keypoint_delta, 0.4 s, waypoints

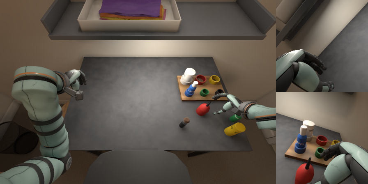R 353 525 253, -42 90 13, 30 0 95, 65, tips 13 1 105, 18 78 105, 3 78 105. L -215 404 271, 0 100 7, -1 7 -100, 29, tips 13 -19 104, 18 -60 105, 3 -60 105. Base. Head 0 52. Camera 625, 0 85 53, 100 0 0

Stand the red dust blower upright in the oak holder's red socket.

R477549507502499504499499495t500500500i500500500m500500500 L500500500500500495500500504t500500500i500500500m500500500 B500500500
